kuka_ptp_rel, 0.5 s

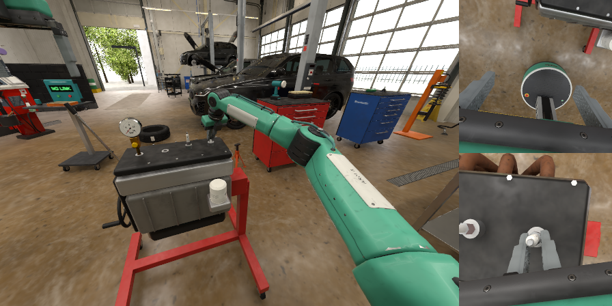R joints 100 21 -82 54 83 -80 18, 845 -167 51, 42 13 -90, 27 -96 -1, 16. L joints 148 16 -135 50 144 -111 22, 615 235 336, 0 0 -100, 0 -100 0, 110. Torso joints 447. Camera 143 -29 336, 84 -28 -47, -32 -95 0

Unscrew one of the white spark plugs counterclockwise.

R: PTP_REL {A1 -2.34, A2 -4.09, A3 8.56, A4 -16.23, A5 10.57, A6 -6.44, A7 -50.43}
R: GRIP(0.0)
L: PTP_REL {A1 0.02, A2 -0.02, A3 0.02, A4 0.05, A5 0.01, A6 0.02, A7 0.05}
